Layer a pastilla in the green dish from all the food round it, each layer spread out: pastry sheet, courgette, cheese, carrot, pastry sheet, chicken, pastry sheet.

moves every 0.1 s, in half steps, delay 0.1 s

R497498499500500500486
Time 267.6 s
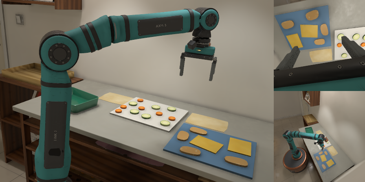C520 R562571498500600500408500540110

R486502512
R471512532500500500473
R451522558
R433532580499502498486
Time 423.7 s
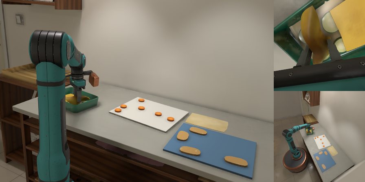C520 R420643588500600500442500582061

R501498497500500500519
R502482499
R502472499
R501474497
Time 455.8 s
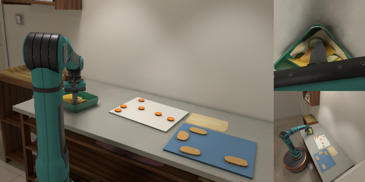C520 R419642575500600500408500461000

hold
hold
hold
R500494500
R500490500
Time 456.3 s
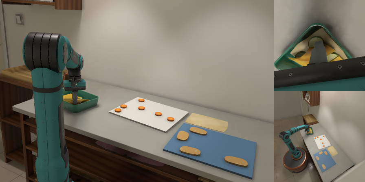C520 R419641575500600500408500461000

R499486503
R499484503
R499484503499500498500
R499484503
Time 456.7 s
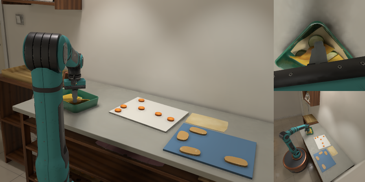C520 R419639576500600500408500461000

hold
hold
hold
hold
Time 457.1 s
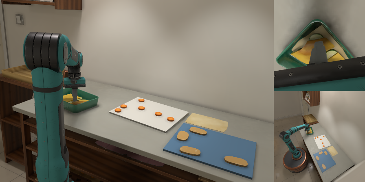C520 R419638576500600500408500461000

hold
R525486497
R551476495500500500513
R590474493
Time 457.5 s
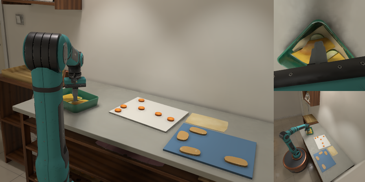C520 R422636576500600500408500461008

R617482493500502500518
R635492493
R641496493500502500513
R643498492
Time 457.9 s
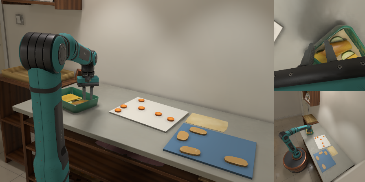C520 R440634575499600500407499462036

R643498492502500499513
R644498493
R641498493501502497500
R626498493
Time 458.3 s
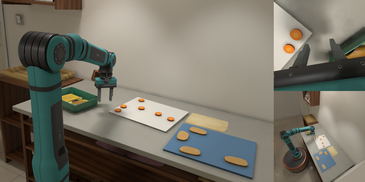C520 R467634574499600501407499462052

R604498493
R567498496
R532498497499500498500
R510498497
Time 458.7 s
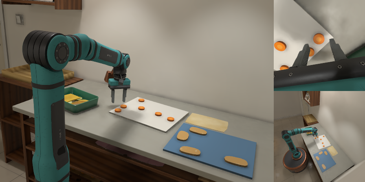C520 R481634573499600500407499463052

hold
hold
R495530507
R491560513499500498500
R491576513
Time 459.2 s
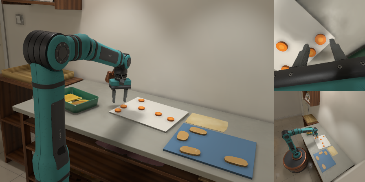C520 R481635573500600500407500463052

R495566507
R498544501
R499526498
hold
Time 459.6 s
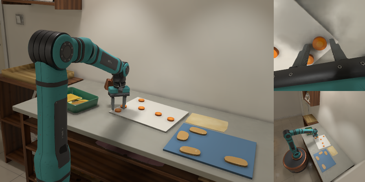C520 R480647575500600499407500463052

hold
hold
R499498498500500500479
hold
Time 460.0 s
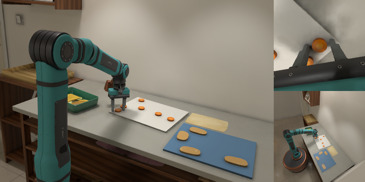C520 R480648575500600500407500463052

hold
hold
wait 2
R497472499
R492444502
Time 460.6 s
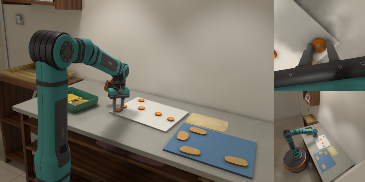C520 R480648575500600499407500463033

R474412506
R451402513
R419416520
R395442527
